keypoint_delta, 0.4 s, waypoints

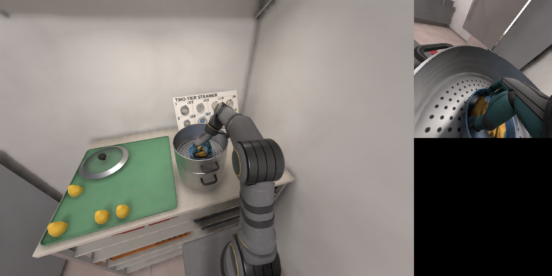R -22 467 425, 5 99 -15, -96 1 -29, 29, tips 13 11 105, 13 70 106, 6 37 58. Base. Camera 618, 0 65 76, 100 0 0

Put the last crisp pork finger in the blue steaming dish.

R479382475492504534484503532t500497500i499501500m500500504 B500500500
